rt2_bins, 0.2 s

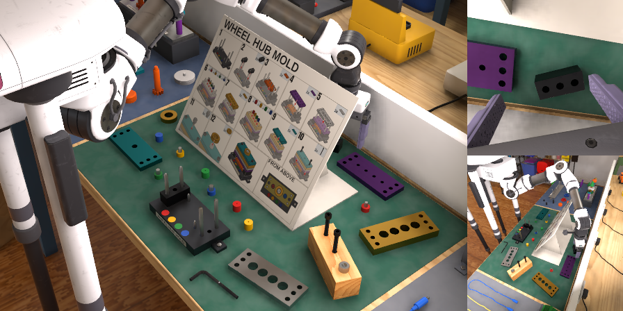R 773 -138 923, 0 0 -100, -38 92 0, 102. Base. Camera -152 -948 1861, 47 61 -64, 79 -61 0

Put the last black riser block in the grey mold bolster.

0 128 128 117 129 129 132 19 128 128 128
